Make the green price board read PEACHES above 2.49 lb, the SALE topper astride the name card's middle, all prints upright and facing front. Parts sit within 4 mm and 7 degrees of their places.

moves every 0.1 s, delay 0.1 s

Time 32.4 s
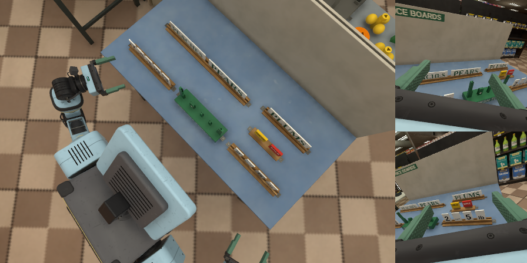C580 R551728188553507585584509447110e508797123 L422722349593507536536510407110e346791318

hold
B504502502
B513506506
B526513511
B538519516
B547523520
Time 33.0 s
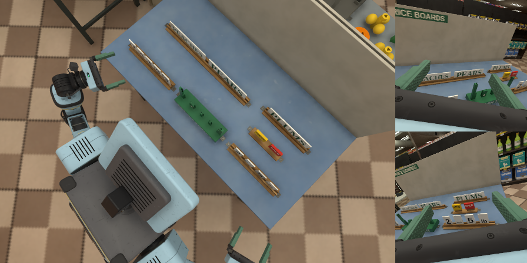C580 R555727198551507586585509449110e512797130 L423721356592506539538510408110e347791322

B552526522
B552526522
B550525521
B544522519
B536518516
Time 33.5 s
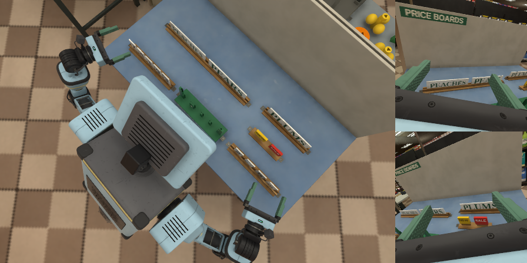C580 R569728235544507589589509455110e532797166 L425722383589507545544510411110e352791344

B525513511
B511506505
hold
hold
hold
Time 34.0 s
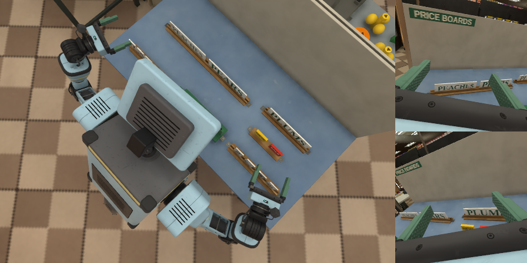C580 R573728251541507591590509458110e539797181 L424721394587506548547510413110e353791353

hold
hold
hold
hold
hold
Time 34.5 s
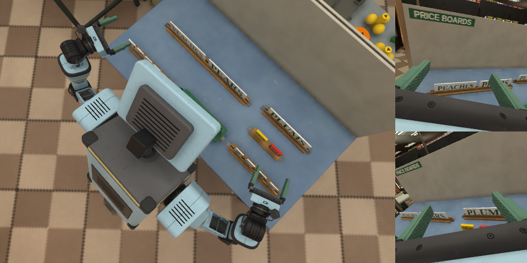C580 R573728251541507591590509458110e539797181 L424722394587507548547510413110e353791353

L501506501500503503500
L502513500501507506500
L503520500501510509500
L503524500501513511500
L503526500502514512500
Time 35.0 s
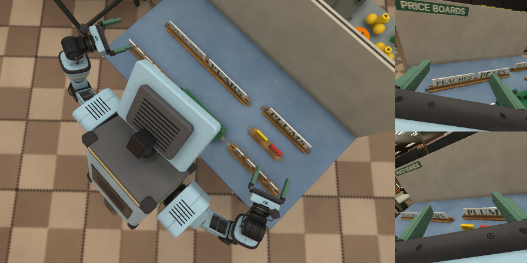C580 R573728251541507591590509458110e539797181 L425728394591515538536515408110e352791352

L503526501502514512500
L502527501501514513500
L502527500501513513500
L502527500502514513500
L501526501502514512500
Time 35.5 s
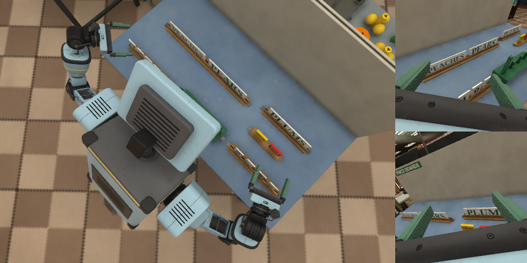C580 R573728251541507591590509458110e539797181 L427743395592537514506523403110e351788353

L501526501501513512500
L501525500501513512500
L500520500501510510500
L500515501501507507500
L500508501501504504500
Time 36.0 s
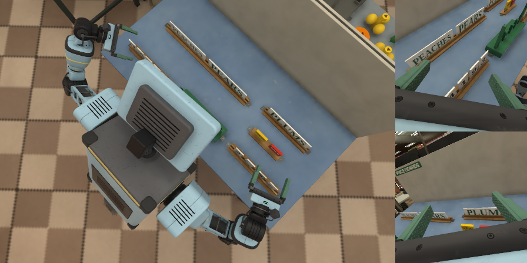C580 R573728251541507591590509458110e539797181 L427755395584555495478524405110e349783356

hold
hold
R502503502498496500500 L504501503497503498500
R503506505495492499494 L509502506495506496493
R505510508493489498500 L514503510492508495500
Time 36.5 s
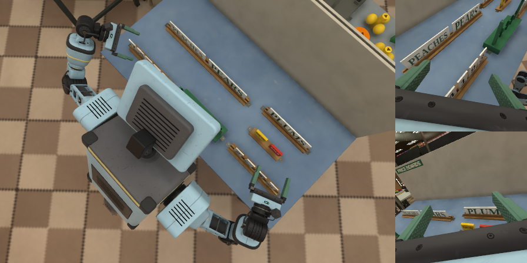C580 R574728251537509592592508462110e539797181 L428757396583555489473522406110e349781357

R506512508491486498491 L517503512490510494494
R506513507490485498500 L517504513489512493500
R506514506490484498496 L516504513489512492496
R505514506491484498500 L514504511489511492500
R505513505491485498496 L512503510490511492495
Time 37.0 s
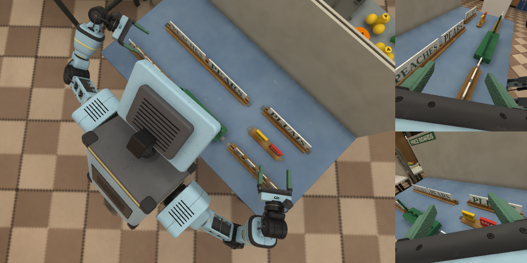C580 R577736256512525596599500488096e544791178 L437759403584539462455509411095e353775366

R505513503490485498500 L510503509490512492500
R505514502490484498496 L509503508489512493496
R505514501490484498500 L507504506489511493500
R505514500490485498496 L505503505489511493495
R504514499490485498500 L502503504489512493500
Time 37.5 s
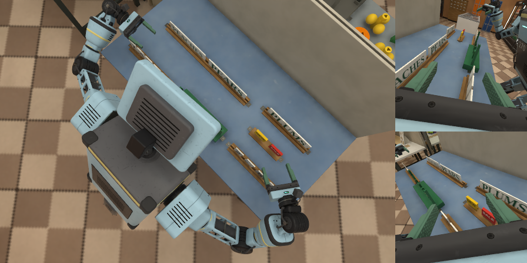C580 R579743257485542589598497519084e550781177 L441761407577517438437499422081e364773375

R504514499491485498496e513481503 L501503502491511494496
R504514498491484498500e513481505 L500506502499507500500e514497508
R504515496490485497494e511474499 L499508502507503507496e499485507
R506518493488488495500e507467489 L497508501512501511500e490478505
R508523491487491492493e504470489 L496510501514500512496e487477504
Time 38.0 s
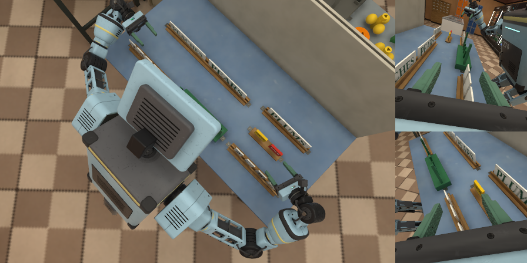C580 R582751256463559572588499547074e557769177 L441764408567516427427496432073e373773380

R509524489487492490500e502474491 L495509501514500512500e488481502
R510526487486492490493e502479494 L494510500513500512496e489485500
R509526484486492490500e501481494 L493510499513500512500
R508526482487492490493e499485493 L491509499514500512496
R506525479487493490500 L490509499514500511500
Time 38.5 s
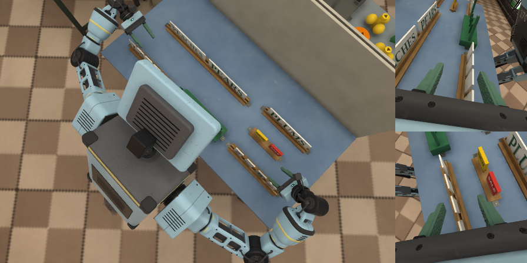C580 R587765248466581547579498561054e558755172 L438769408559549436428497431061e367763380

R506524478487493491497 L489509498514500511495
R505519482489494492500 L488509497513500512500
R503514486492495494500 L487508497513500512497
R501507492 L486508496513500512500
L486507495512500511500
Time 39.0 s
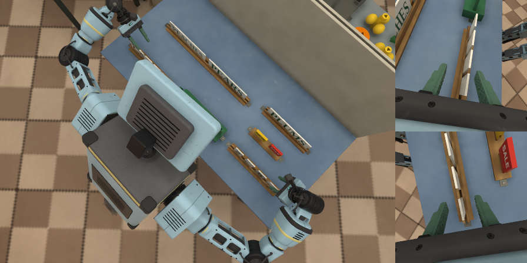C580 R589776239474593527572500570050e557751169 L432774407545575452428499430053e359755378

R500500500 L488506496510500509500
L491504498507500506500
L495502499504500503500
L498500500501500501497
hold
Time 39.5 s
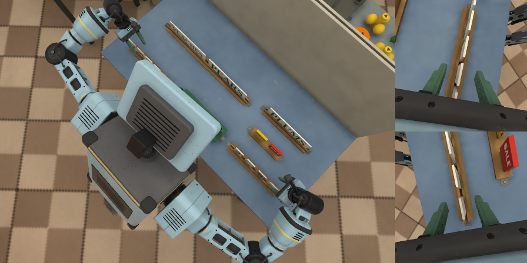C580 R589776238474593527572500570050e556751168 L427776405535586464428500430052e352743375

hold
hold
hold
L500507498500500500489
L500515497500500500479
L499521498
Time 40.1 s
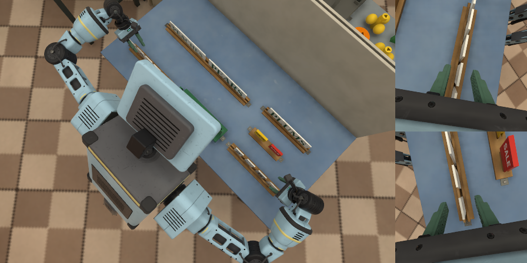C580 R589776239474593527572500570050e556751168 L427778405535586463428499430031e351742374

L499523499500500499493
L500522499
L500520499
L500512500
hold
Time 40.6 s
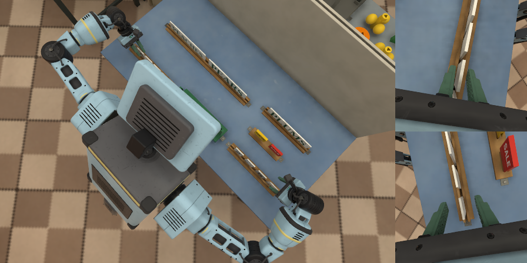C580 R589776238474593527572500570050e556751168 L427790404536586463428500430022e350738373

L500500500
L500500500500500500479
hold
hold
hold
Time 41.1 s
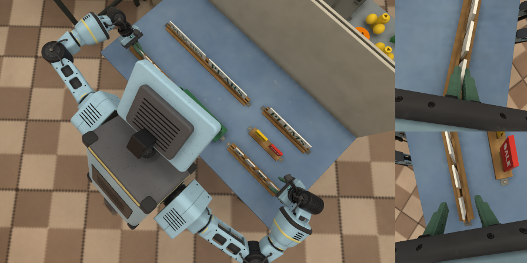C580 R589776239474593527572500570050e556751168 L427790405536586463428500430005e350739373

L500498499
L500488500
L500476500
L500463500
L501453500
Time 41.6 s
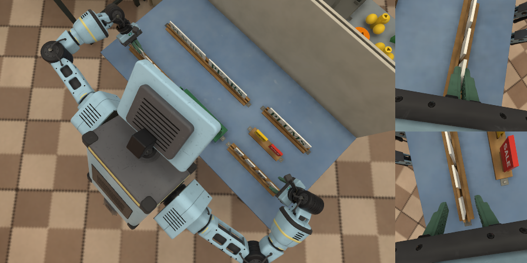C580 R589776239474593527572500570050e556751168 L427783405536586463428500430004e350738373

L501450500e514533510
L502452500500501501500e522532514
L506456496e527521516
L512459490e526510515
L518466483e518496511
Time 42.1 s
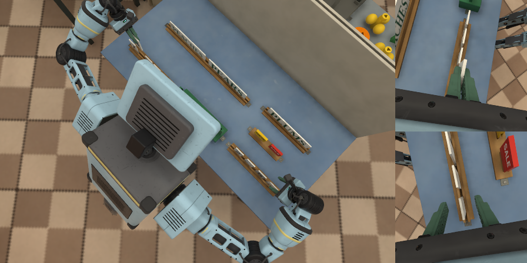C580 R589776239474593527572500570050e556751168 L429757403536586463428500431004e359749379

L526475473500500500500e513492508
L532484467e512491507
L536494464e513494507
L537499463e517500508
L537500462e522505509
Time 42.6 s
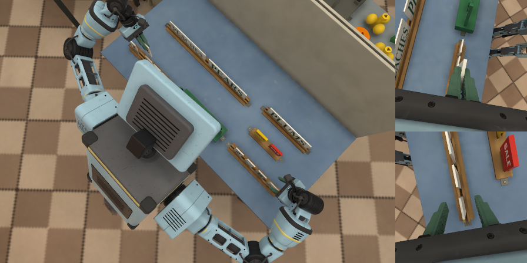C580 R589776238474593527572500570050e556751168 L444747387535586464428500430004e367746384

L536500462
L536500462
L537500463
L537500463
L536500462
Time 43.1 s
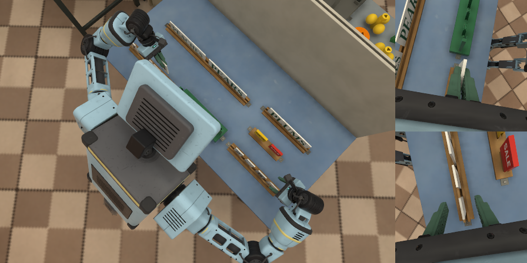C580 R589776238474593527572500570050e556751168 L463747368535586463428500430004e384749389

L536500463
L536499462
L536499462
L536500463
L536501463501500500500e544492495
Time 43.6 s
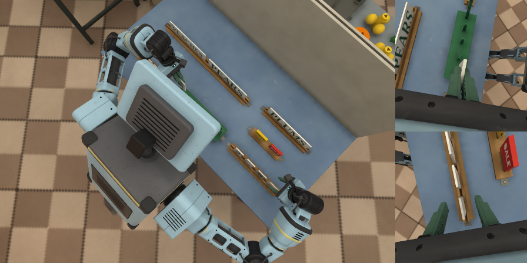C580 R589776238474593527572500570050e556751168 L485747346535586463428499430004e409750391

L534504465
L529511470
L522520477
L513530487499500499500
L505533494
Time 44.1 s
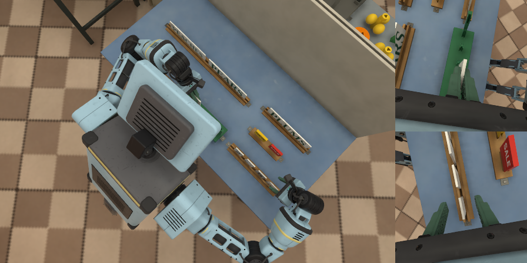C580 R589776238474593527572500570050e556751168 L501754329535586464428500430004e430749387

L501529498
L500521500
L499510500
hold
hold
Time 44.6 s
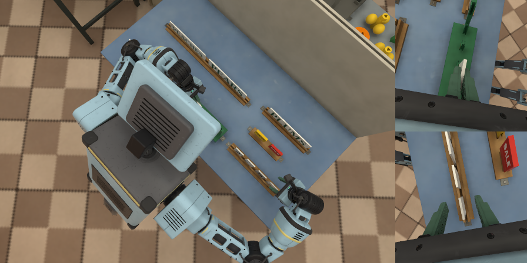C580 R589776239474593527572500570050e556751168 L501765329535586463428500430004e427757386

hold
R500508497500501500488 L501507500
R501516495499501500478 L502514500
R501521495 L501515499
R500523497500501500488 L500514500
R500523499 L500517500
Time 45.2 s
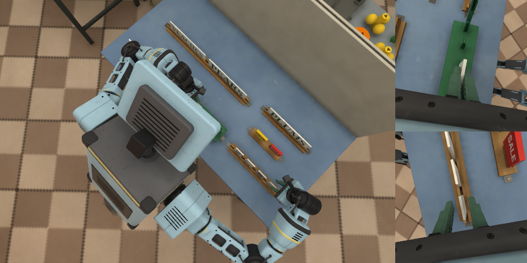C580 R589782237474593526572501569028e555748165 L502770329535586463428500430004e426760386

R500520500500500500479 L500520500
R500512500 L500521500
R500501500 L500520500
R500491500 L500517500
R500478500 L500512500
